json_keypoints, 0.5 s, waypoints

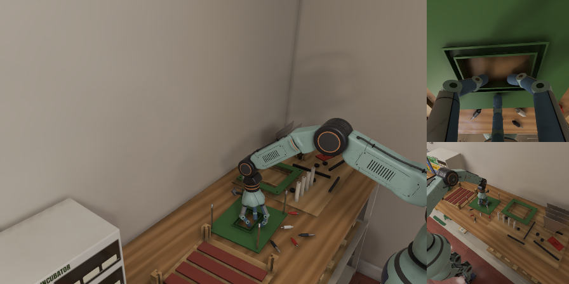R 582 24 841, -17 0 -99, -49 -87 8, 42, tips 0 -28 146, 24 14 146, -26 15 147. Base. Camera 68 1031 1739, 53 -73 -44, -80 -60 2
{"arm": {"points": [602.8, 23.5, 959.7, 597.6, 50.3, 838.8, 567.3, -3.2, 844.0], "thumb": [0.0, -28.3, 146.4], "index": [24.3, 13.9, 146.5], "middle": [-26.3, 14.7, 147.0]}, "base": [0.0, 0.0, 0.000]}

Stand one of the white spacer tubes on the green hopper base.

{"arm": {"points": [602.8, 23.3, 1069.7, 597.2, 49.4, 948.9, 567.7, -2.7, 953.9], "thumb": [0.0, -28.5, 146.6], "index": [25.0, 14.7, 146.6], "middle": [-24.3, 13.8, 146.5]}, "base": [-0.2, 0.0, 0.000]}
